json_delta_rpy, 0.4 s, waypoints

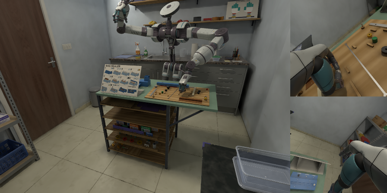R 650 -220 1495, 0 0 -100, 100 0 0, 119, tips 21 -14 152, 30 130 154, 6 130 155. L 642 507 854, 0 1 -100, -99 -12 0, 2, tips 25 -40 133, 27 -70 136, 9 -54 88. Base. Camera 1834 1043 1395, -70 -58 -41, -63 78 -4

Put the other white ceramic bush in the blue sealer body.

{"right": {"position": {"x": -0.4, "y": -0.6, "z": -0.5}}, "left": {"position": {"x": -2.5, "y": -79.0, "z": 51.8}, "rotation": {"roll": 0.0, "pitch": 0.2, "yaw": 0.0}, "grip": 0.00, "thumb": {"thumb_x": 0.6, "thumb_y": -4.3, "thumb_z": -1.4}, "index": {"index_x": 1.0, "index_y": 5.8, "index_z": -2.5}, "middle": {"middle_x": 0.0, "middle_y": 0.0, "middle_z": -5.4}}, "base": {"forward": 0.0, "left": 0.1, "turn_left": 0.0}}
